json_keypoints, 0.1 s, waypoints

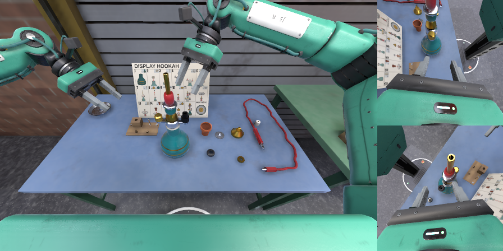R 490 7 333, -40 43 -81, 73 69 0, 63. L 477 261 281, -19 -68 -71, -96 26 0, 56. Base. Head 0 48. Camera 134 2 543, 67 0 -75, 0 -100 0
{"right": {"points": [538.2, -43.9, 430.1, 460.2, -21.2, 332.5, 520.6, 35.7, 332.7]}, "left": {"points": [499.6, 343.2, 365.9, 440.8, 271.2, 281.1, 513.9, 251.3, 281.1]}, "base": [0.0, 0.0, 0.000], "head": [0.000, 0.838]}

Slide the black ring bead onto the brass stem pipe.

{"right": {"points": [531.0, -70.9, 423.5, 453.2, -50.8, 325.1, 512.3, 7.6, 325.4]}, "left": {"points": [499.7, 343.6, 365.5, 440.6, 270.9, 281.5, 513.7, 251.0, 281.4]}, "base": [0.0, -0.3, 0.000]}
